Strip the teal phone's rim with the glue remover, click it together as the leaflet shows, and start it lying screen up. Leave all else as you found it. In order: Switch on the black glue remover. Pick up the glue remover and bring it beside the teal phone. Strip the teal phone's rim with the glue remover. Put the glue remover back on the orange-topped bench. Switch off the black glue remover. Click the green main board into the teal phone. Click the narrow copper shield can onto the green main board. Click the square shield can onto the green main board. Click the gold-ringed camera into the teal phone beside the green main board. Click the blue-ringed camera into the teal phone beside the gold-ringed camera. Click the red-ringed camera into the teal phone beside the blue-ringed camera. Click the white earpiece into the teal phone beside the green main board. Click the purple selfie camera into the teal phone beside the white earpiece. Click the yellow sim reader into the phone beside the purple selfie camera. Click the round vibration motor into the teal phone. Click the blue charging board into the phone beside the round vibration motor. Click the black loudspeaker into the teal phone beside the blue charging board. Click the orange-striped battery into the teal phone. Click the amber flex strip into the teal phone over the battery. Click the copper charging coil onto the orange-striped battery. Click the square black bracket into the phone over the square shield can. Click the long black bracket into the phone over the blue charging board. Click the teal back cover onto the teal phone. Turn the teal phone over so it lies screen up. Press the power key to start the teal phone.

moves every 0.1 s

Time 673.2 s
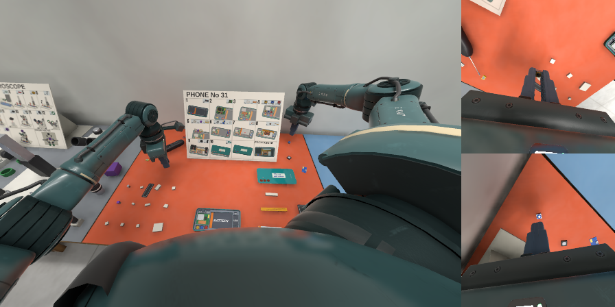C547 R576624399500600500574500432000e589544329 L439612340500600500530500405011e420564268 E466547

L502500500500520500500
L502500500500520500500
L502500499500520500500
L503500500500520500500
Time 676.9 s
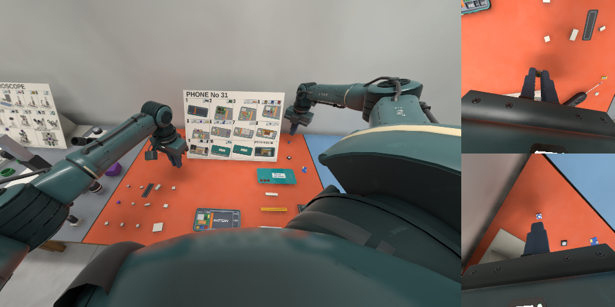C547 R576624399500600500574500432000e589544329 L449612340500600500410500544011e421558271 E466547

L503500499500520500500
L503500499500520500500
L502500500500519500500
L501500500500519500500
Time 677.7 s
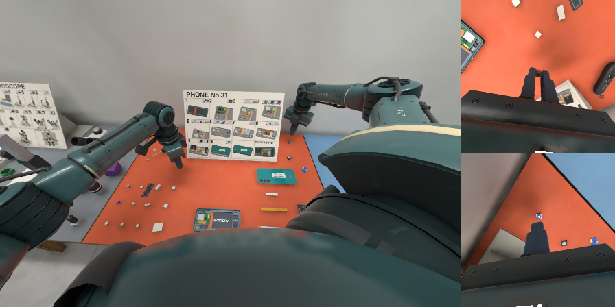C547 R576624399500600500574500432000e589544329 L451612340500600500449500586011e422557271 E466547

L502500499500519500500
L502500500500519500500e499494501
L501500500500520500500
L501500500500520500500
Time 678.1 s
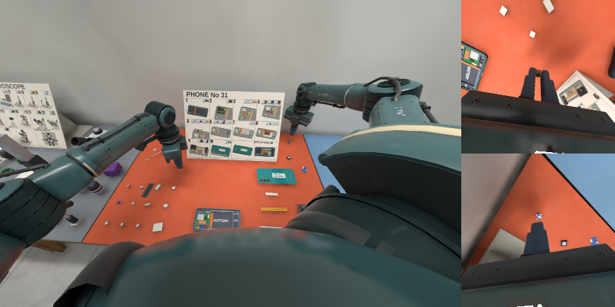C547 R576624399500600500574500432000e589544329 L452612340500600500475500597011e421556271 E466547

L501500499500520500500
L501500500500519500500
L501500500500519500500
L502500500500519500500
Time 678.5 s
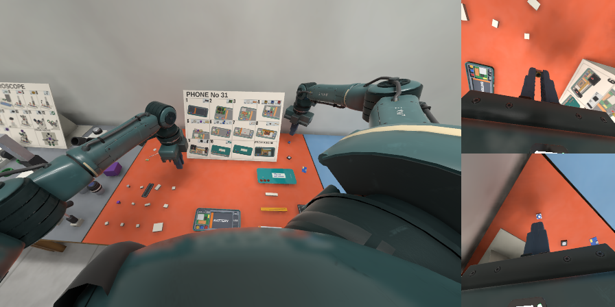C547 R576624399500600500574500432000e589544329 L452612339500600500503500600011e421556271 E466547

L501500500500520500500
L501500500500519500500
L501500500500516500500
L501500500500513500500
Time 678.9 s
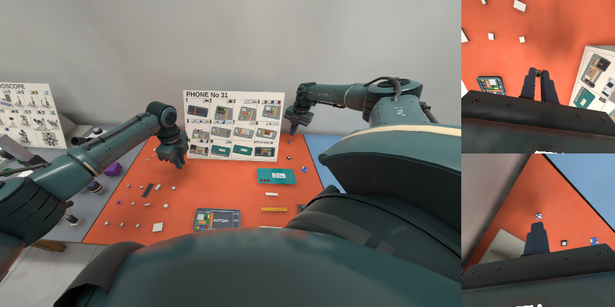C547 R576624399500600500574500432000e589544329 L453612339500600500529500596011e422555271 E466547

L501500500500507500500
hold
L500500500500500500500
hold
L500500499
L503502492
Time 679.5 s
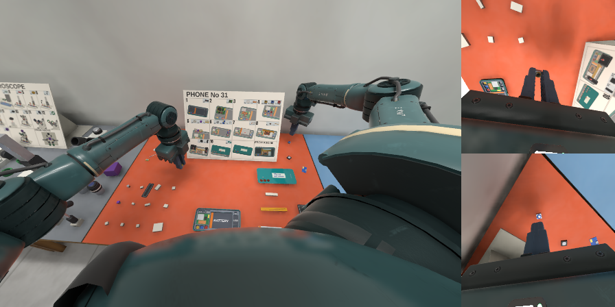C547 R576624399500600500574500432000e589544329 L453612339500600500532500595011e422555271 E466547

L507505483
L510509473500498500500
L513511465500496500500
L516514458500494500500e479512485
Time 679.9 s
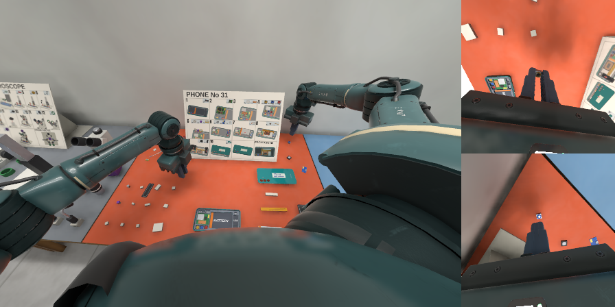C547 R576624399500600500574500432000e589544329 L457615329500600501530500595011e415560267 E466547

L518514455499493500500
L518515454499493499500
L518515453499492499500
L517516454499492500500
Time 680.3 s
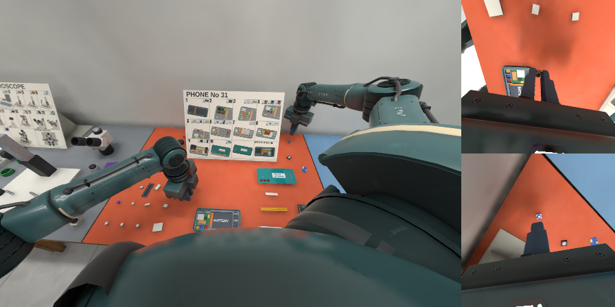C547 R576624399500600500574500432000e589544329 L464622310500600500520500598011e408566261 E466547

L517517457500492500500
L514519465500492500500
L511521473499493500500
L506519483499494500500
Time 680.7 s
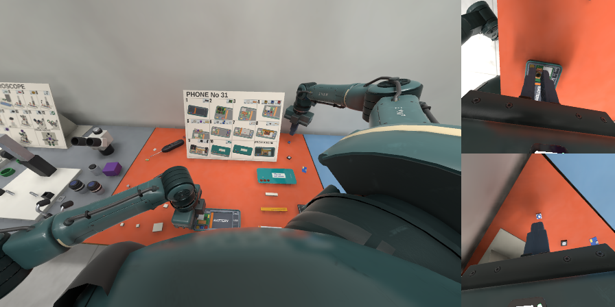C547 R576623399500600500574500432000e589544329 L470630295499600500509500600011e407573256 E466547

L503515491500495500500
L501509497500497500500
hold
hold
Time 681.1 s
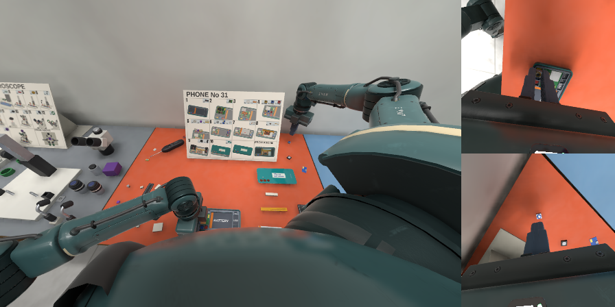C547 R576624399500600500574500432000e589544329 L471634293499600500504500600011e407576254 E466547

hold
L500501501
L499503501
L499504501
L499504500
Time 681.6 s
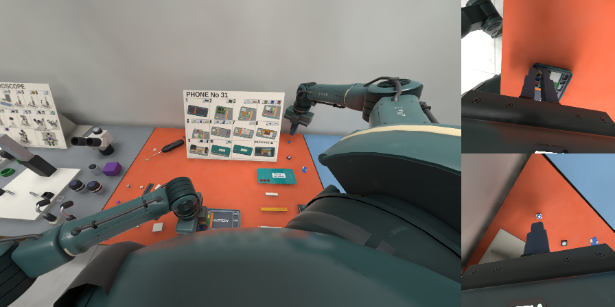C547 R576624399500600500574500432000e589544329 L470635293499600500504500600011e407576254 E466547

L500503500500500501500
L500502500
hold
hold
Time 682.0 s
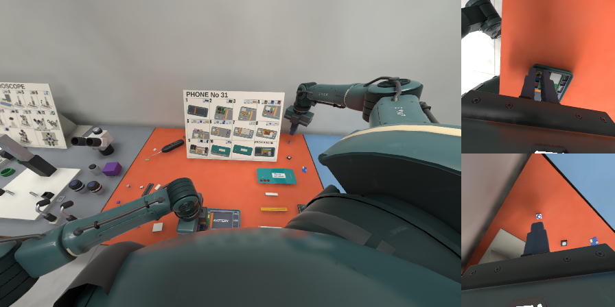C547 R576624399500600500574500432000e589544329 L470636293499600500504500600011e408576254 E466547

L500500500500500500506
hold
hold
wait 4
L500497500
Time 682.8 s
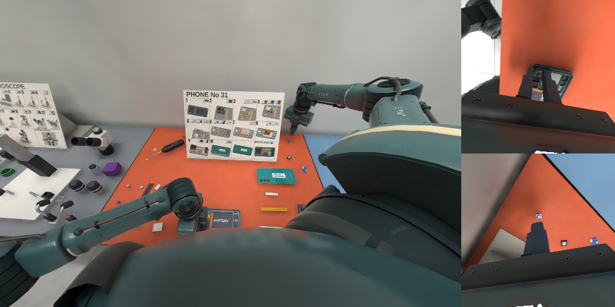C547 R576624399500600500574500432000e589544329 L470636293499600500504500600017e408576254 E466547

L500494500
L500494500
hold
hold
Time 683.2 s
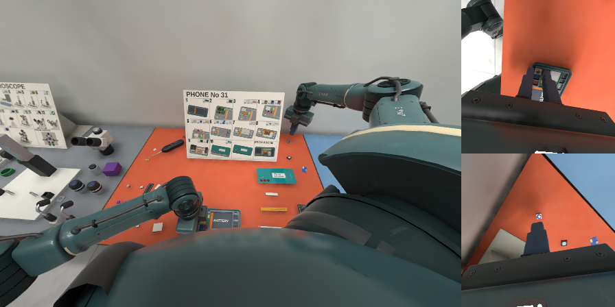C547 R576624399500600500574500432000e589544329 L471634293499600500504500600017e408575255 E466547

hold
L500500500500500500483
hold
hold
hold
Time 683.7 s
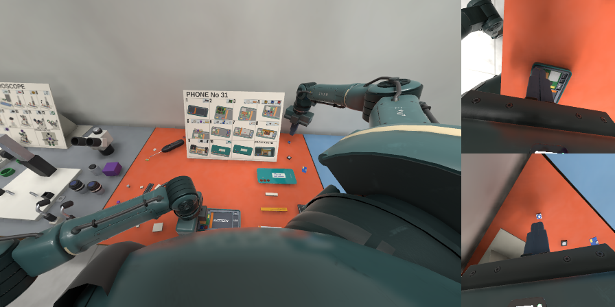C547 R576624399500600500574500432000e589544329 L471634293499600500504500600000e408575255 E466547

L500502500
L500505500
L500507500500499500500
L500507500
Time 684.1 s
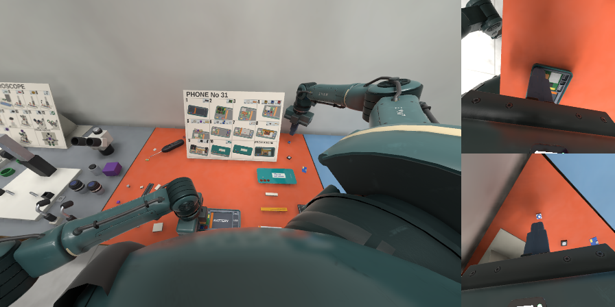C547 R576624399500600500574500432000e589544329 L470635293499600500503500600000e408576254 E466547

L500507499
L500510499
L500510499
hold
hold
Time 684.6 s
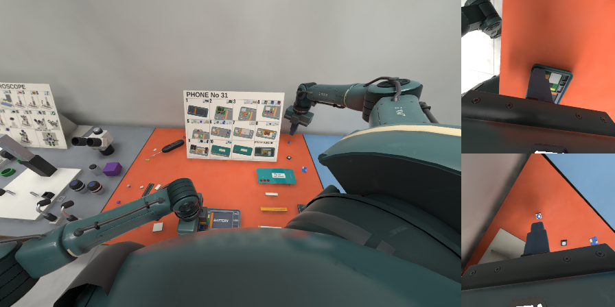C547 R576624399500600501574500432000e589544329 L470636294498600501503500600000e408576255 E466547

R500507501500500500519 L500502499
R500513500 L499494500
R501518499 L499488500
R501518499 L497486499
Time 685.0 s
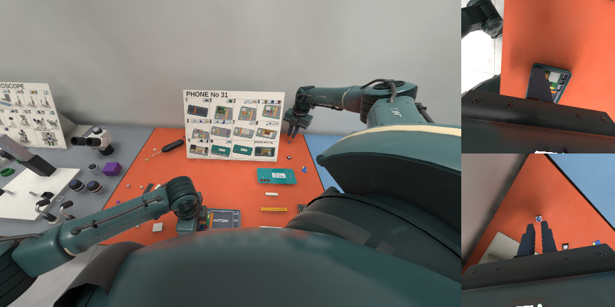C547 R576628399500600500574500432017e588545329 L470633293499600500503500600000e407575254 E466547

R501517499 L492488497500496500500
R500513500 L486489496500490500500
R500507500 L480490493500485500500
L475492491500483499500
